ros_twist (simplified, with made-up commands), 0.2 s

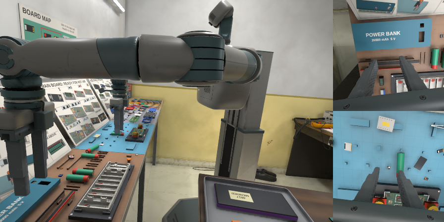R 558 -20 44, -1 0 -100, -30 -95 0, 42. L 727 483 96, 0 0 -100, -17 -99 0, 50. Base. Camera 533 894 352, -22 -95 -21, -97 21 7

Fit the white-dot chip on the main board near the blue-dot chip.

right_twist: {linear: {x: 0.000, y: 0.002, z: -0.014}, angular: {x: 0.00, y: 0.00, z: 0.00}}
right_gripper: {position: 0.042}
left_twist: {linear: {x: 0.000, y: 0.000, z: 0.000}, angular: {x: 0.00, y: 0.00, z: 0.00}}
left_gripper: {position: 0.050}
cmd_vel: {linear: {x: 0.000, y: 0.000}, angular: {z: 0.00}}
